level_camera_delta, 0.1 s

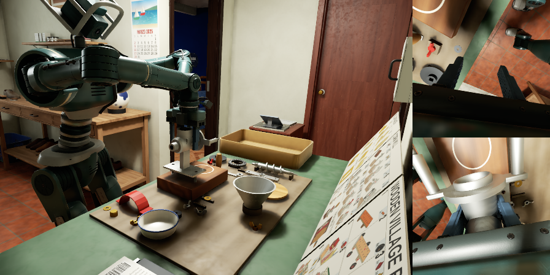R -54 277 901, 0 100 0, 81 0 -59, 52. L -98 316 1103, 0 100 1, -95 0 30, 62. Base. Camera 450, 1 27 96, 100 -3 0

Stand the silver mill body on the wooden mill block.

R498496500500500500490 L499499500500500500501 B500500500
